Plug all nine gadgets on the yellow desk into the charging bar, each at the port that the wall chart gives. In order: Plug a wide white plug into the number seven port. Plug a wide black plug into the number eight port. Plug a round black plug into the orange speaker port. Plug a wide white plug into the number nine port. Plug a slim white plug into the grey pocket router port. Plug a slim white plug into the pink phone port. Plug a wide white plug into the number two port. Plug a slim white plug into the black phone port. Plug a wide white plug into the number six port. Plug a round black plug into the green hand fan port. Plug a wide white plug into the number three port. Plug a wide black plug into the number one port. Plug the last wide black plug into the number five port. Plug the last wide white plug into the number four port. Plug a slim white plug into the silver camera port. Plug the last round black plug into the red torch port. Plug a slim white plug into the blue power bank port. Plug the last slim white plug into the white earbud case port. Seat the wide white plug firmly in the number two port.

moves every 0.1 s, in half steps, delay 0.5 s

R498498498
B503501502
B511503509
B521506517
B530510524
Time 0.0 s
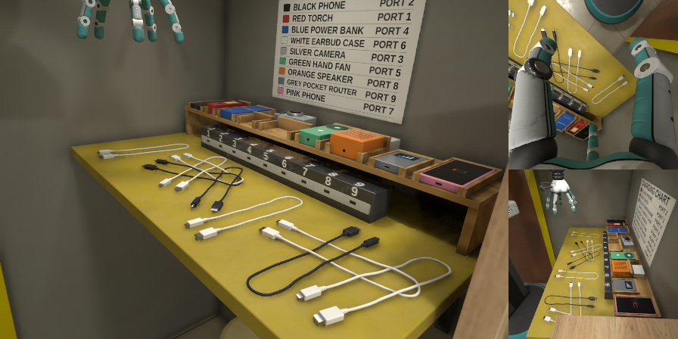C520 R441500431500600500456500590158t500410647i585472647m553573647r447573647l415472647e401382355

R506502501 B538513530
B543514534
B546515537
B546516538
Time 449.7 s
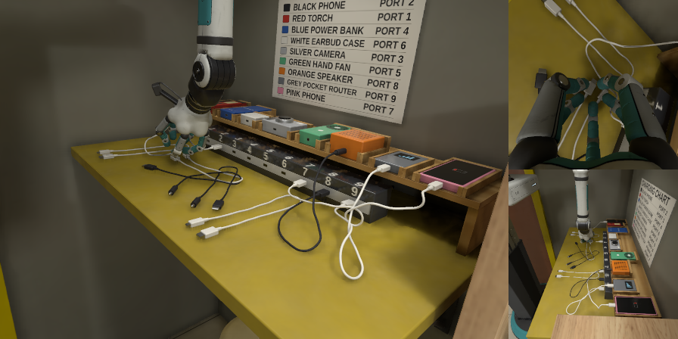C520 R455563466458576549588520544033t500476646i523492647m514519646r485520646l477493646e474414428

R498498498
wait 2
R500498498
hold
R500502500
R498510504
R495516506
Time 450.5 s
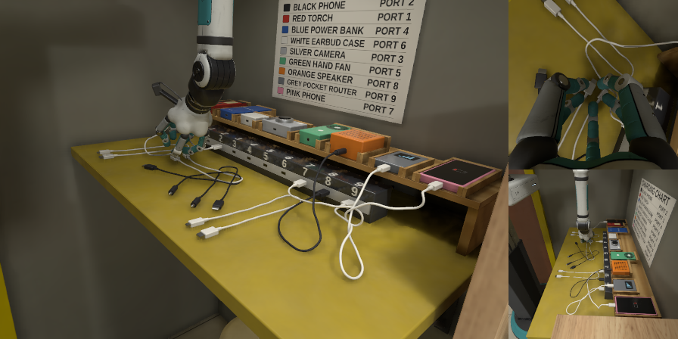C520 R455563466458576549588520544033t500476646i523492647m514519646r485520646l477493646e474414428

R495522507
R497522506
R498516500
R503512494t500503500i497501500m498498500r502498500l503501500
R510514487t500506500i494502500m496495500r504495500l506502500
R510516487t500509500i491503500m494493500r504493501l508503501
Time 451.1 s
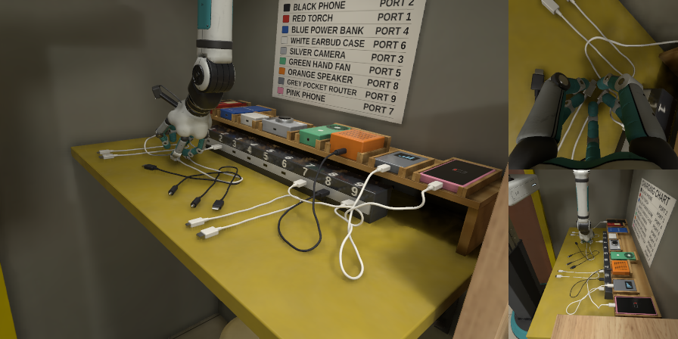C520 R454566468458576549588520544033t500476646i523492647m514519646r485520646l477493646e474418430

R505512491t500505500i495502500m496495500r502493501l501503501
R501508494498500500500t500505500i495502500m497496500r497496502l500503502
R498508496t500501500i498501499m499499499r495499501l497502501
Rt500504498i494502497m496496497r498496499l502504500
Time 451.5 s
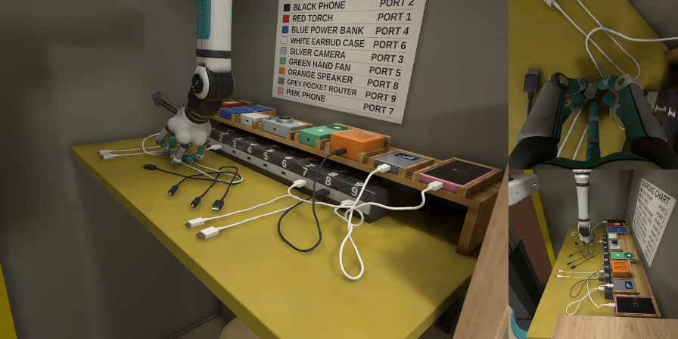C520 R454570468458576549588520544029t500477646i522493647m514518646r489518645l481492646e475421430

R496508496t500507497i490503495m493493495r500493497l505505498
Rt500506497i493502496m494494496r499494498l504505498
Ri496502498l502503499
Rm494496497
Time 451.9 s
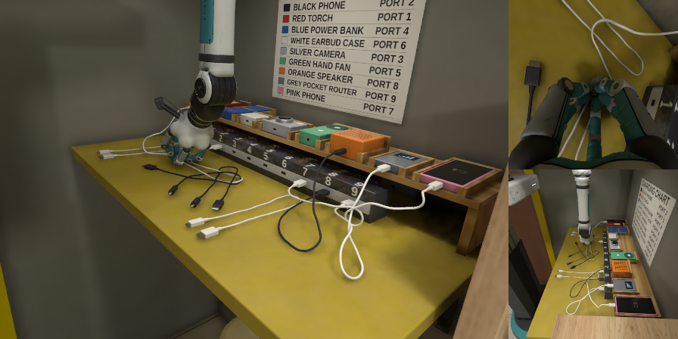C520 R456571467459577549588520544014t500484647i515495647m510512647r497512645l490493644e475422429

hold
hold
Rt500498501i502500503m499503501r495499503l497501503
R496502496t500501500i502500501m498501500r495500502l496501502
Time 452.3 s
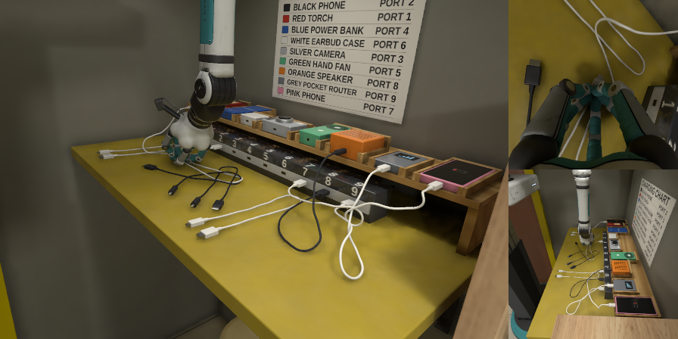C520 R456572467459577549588519544010t500486646i509496644m510510646r498510644l493495644e475422429

R496500496t500504498i497501498m495497497r498496499l501503499
R496494496t500507497i494503496m493494495r499494497l504504497
R498488496t500507497i494503496m493493495r500493497
R498482496i495502497l505503497
R498480498
R500480498t500500501i504499503m500502502r496501502l496500502
R498480500t500502501i502500503m498499502
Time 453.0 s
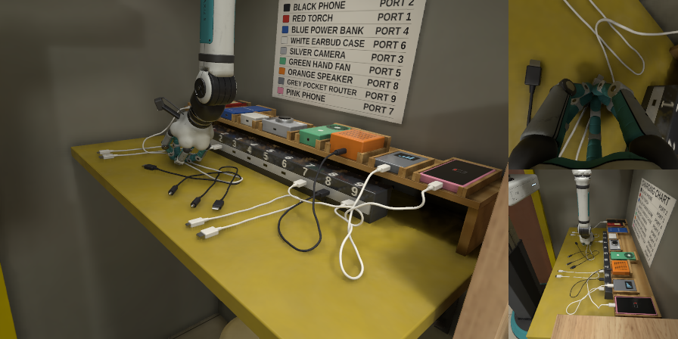C520 R456572467459577549588520544010t500486646i510496645m510510646r497511645l492496644e475422429

R498484500t500502499i501500500m498499499r499498500l501501500
Rt500506496i494502496m495494495r503493496l507502496
Rt500506496i493502495m495493494r505492495l509503495
R500498496
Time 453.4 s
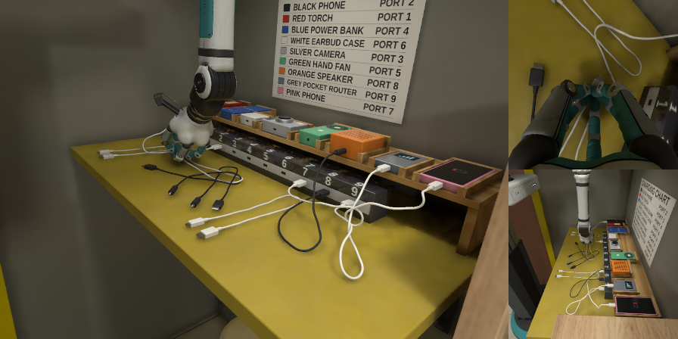C520 R455568466459577549588520543008t500487646i508497644m509509645r496510645l491496645e475418429

Rm496495496
hold
Rt500503499i499500500m499498499r501496498l503502499
Rt500502499m499499499l502502499
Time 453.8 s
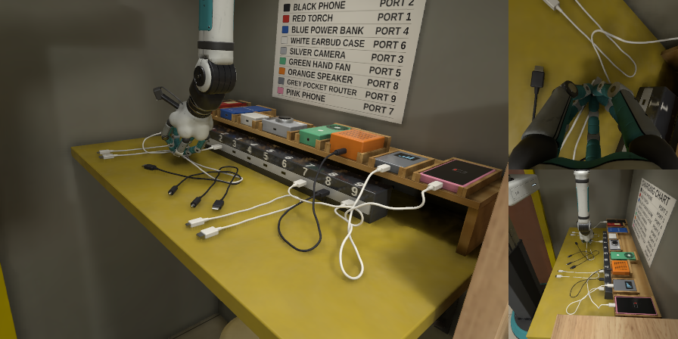C520 R455566467458577549588520544008t500488646i509497645m507510645r494511646l490496646e474416429

R499496492500494500500
R500494484500486500500i499500499
R499490476500478500500
R498486468500470500500
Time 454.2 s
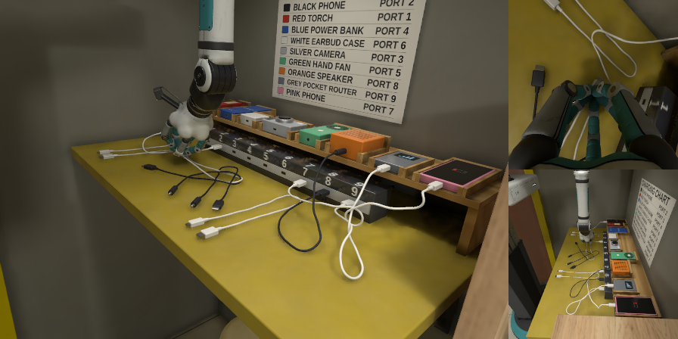C520 R455566467458577549588520544008t500488646i508497644m507510645r494511646l490496645e475416429

R498484462500464500500
R499486460500462500500
R498486462500462500500
R498484462500462500500
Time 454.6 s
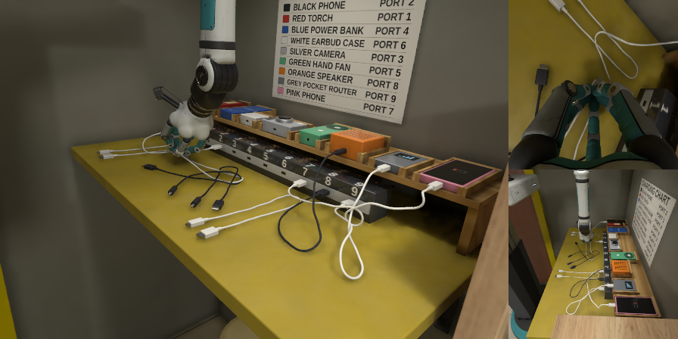C520 R455565464455577545584520550009t500488646i509497645m508510645r494511646l490496646e476415427

R496484461500464500500
R496486461500464500500
R500486462500462502500
R506486462500462502500
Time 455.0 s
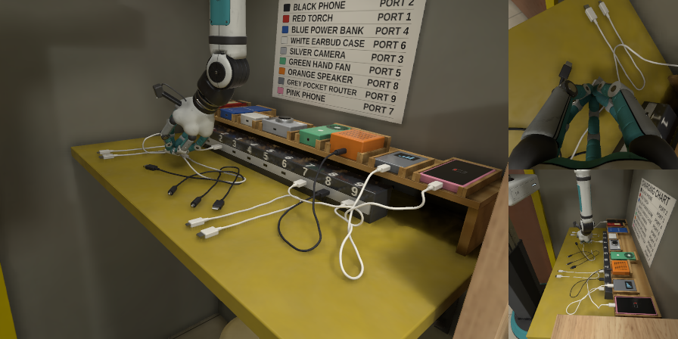C520 R454562456445577532568520571009t500488646i510497645m508510645r494511646l490496646e477413425

R512490463498462500500
R516490466498462500500
R516490466500462500500
R518490464500462500500
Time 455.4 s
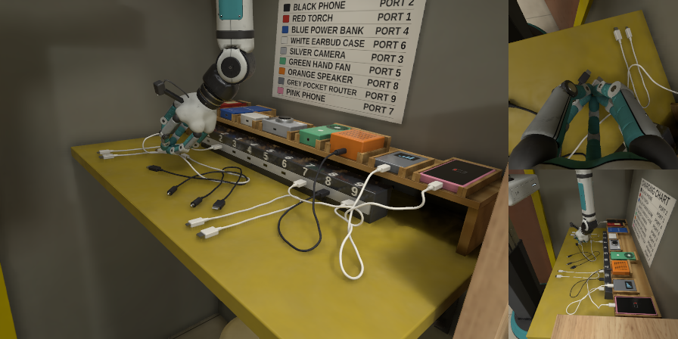C520 R454559448438577516546519587009t500488646i510497645m508510645r494511646l490496646e478411424

R518490464500462500500
R516490466500464500500
R516492466500464500500
R518492466498462500500
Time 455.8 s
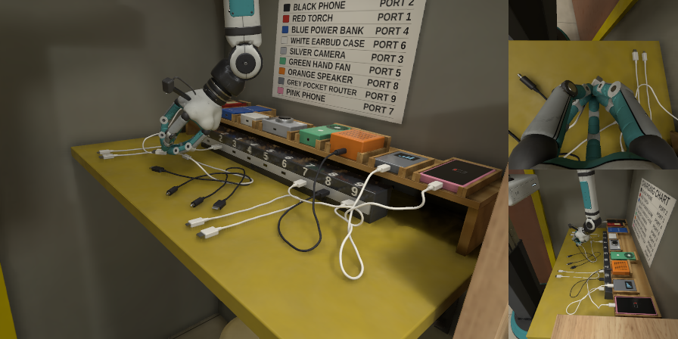C520 R456557439436576497519520596009t500488646i510497645m508510645r494511646l490496646e477410424

R518490466498462498500
R518490464500462498500
R518492462500462500500
R518494462500464500500
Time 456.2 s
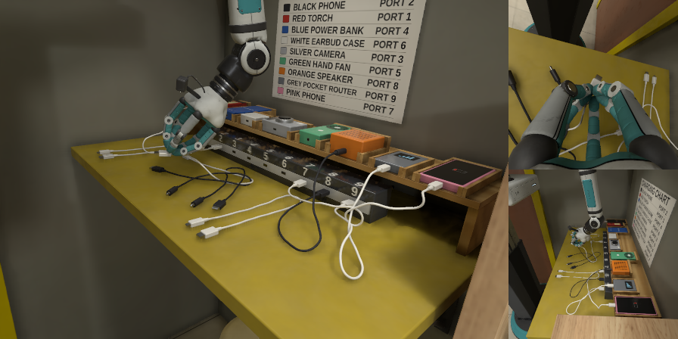C520 R461555431439576479491519598009t500488646i510497645m508510645r494511646l489496646e477410424

R521500454500468500500
R528508447498470500500
R533518439498472500500
R537522436500474498500
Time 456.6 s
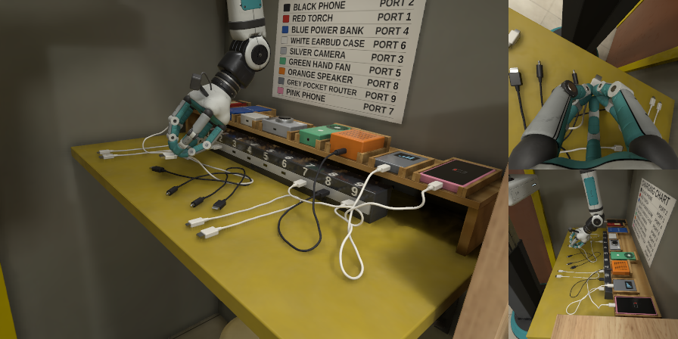C520 R465554424448577463464520591009t500488646i510497645m508510645r494511646l489496646e475408425

R538522434500476498500
R537522436500476500500
R529522441500478500500
R518522450500480498500
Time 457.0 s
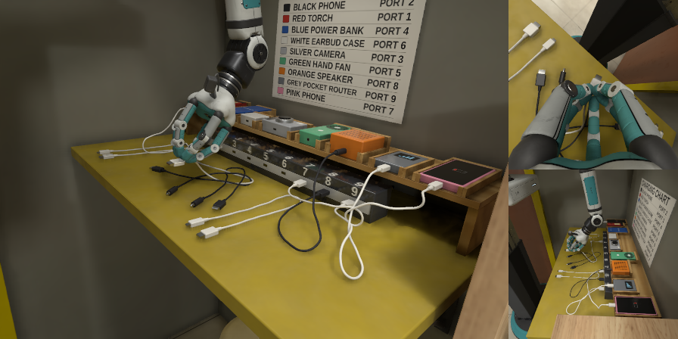C520 R471555413458576451443520579009t500488646i510497645m508510645r494511646l489496646e477409424

R490520465500486498500
R464520484
R448518496500496498500
R443518502
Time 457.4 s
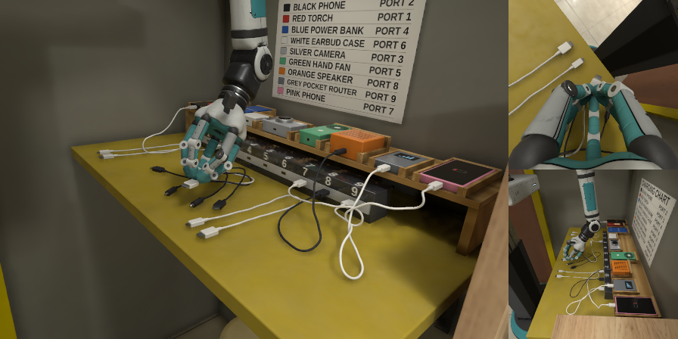C520 R480560399467576444429519568009t500488646i510497645m508510645r494511646l489496646e482413419

R456520501500500500500
R472520499
R488516499
R496512498
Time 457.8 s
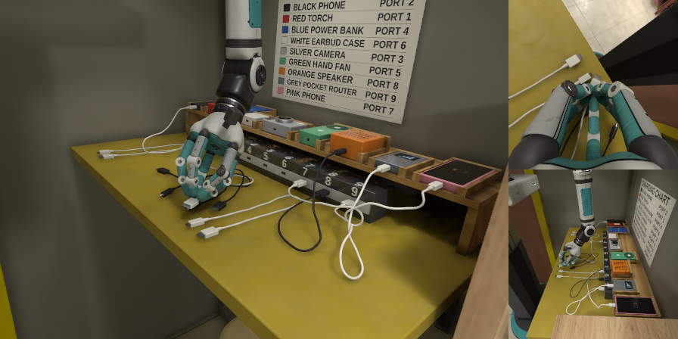C520 R476565393473577442424519562009t500488646i510497645m508510645r494511646l489496646e481416421

hold
hold
hold
hold
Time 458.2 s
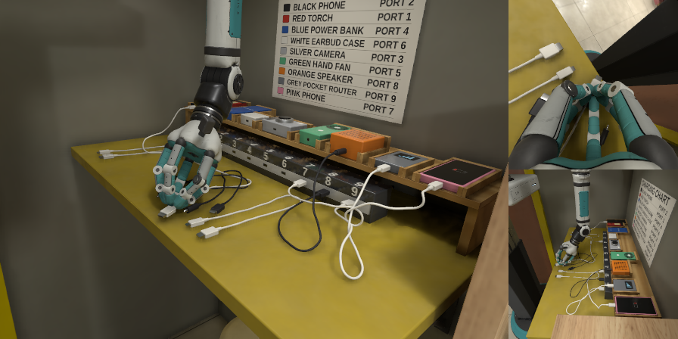C520 R468569394473577441423520561009t500488646i510497645m508510645r494511646l489496646e479420425

hold
R498498496m499498499r501497498
R498494496t500500499i501500501m500499500r499499499l500501499
R498490496t500495500i506498502m502504501r496503500l495499500
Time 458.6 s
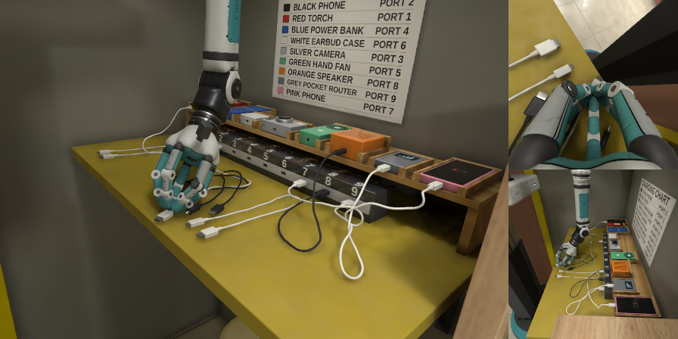C520 R468570394473577442423520561009t500488646i510497645m508510645r494511646l490496646e479421425

R498488496t500497500i505499502m501502501r497501501l496499501
R498482496t500495500i507498501m503504501r496504501l493498501
R500474498t500494501i508497501m504506501r496506501l492498501
R502464502t500492500i509497500m505507500r495507500l491497500
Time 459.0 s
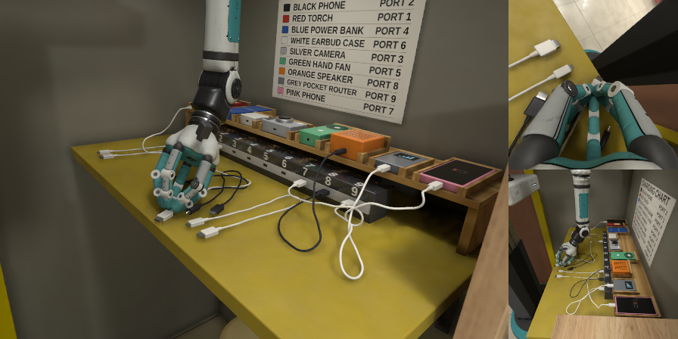C520 R467570393473577442423520561010t500487646i510497645m508510646r494511646l489496646e479420425

R504460504l494498500
R512474497500506500500
R522492484500512500500
R537500472500520500500
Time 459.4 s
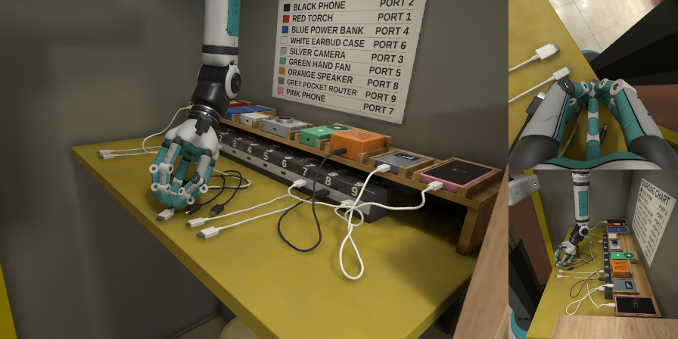C520 R467566393473577442423520561020t500482646i517495646m510514647r489514646l483494647e479416424

R550500463500526500500
R557498458500530500500
R557500456500530500500
R555504456500530500500
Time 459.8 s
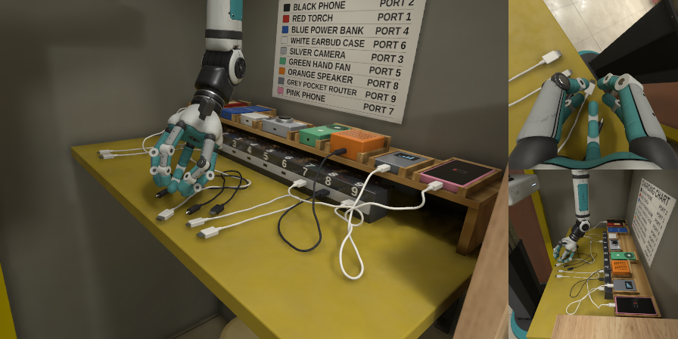C520 R470561393471577443426520564032t500476646i523493646m514519646r486519646l477493647e480411421

R551508461500528500500
R537510472498520500500
R522508482498512500500
R509504493
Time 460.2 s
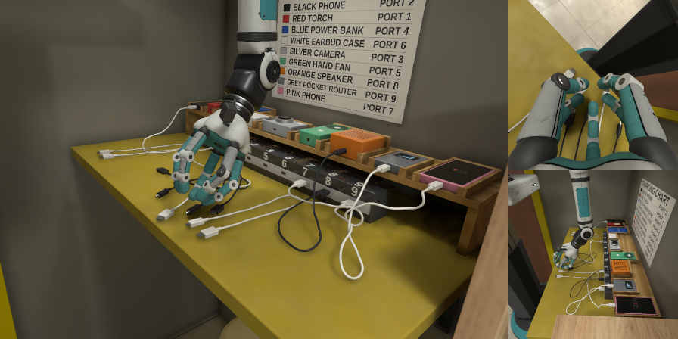C520 R482561385459577451442520579033t500476646i523492646m514520646r486520646l477493647e490413406

hold
hold
hold
hold
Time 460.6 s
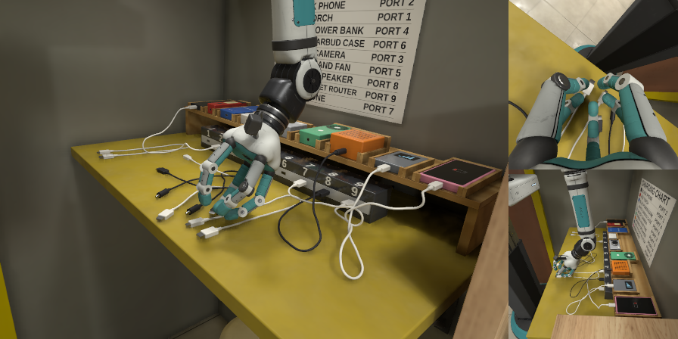C520 R490563379451576458456520587033t500476646i523492646m514520646r486520646l477493647e496416396

R500500496
R503500494 B500502500
R505498493 B500504500
R505498491 B500506500
R508498487 B500508500
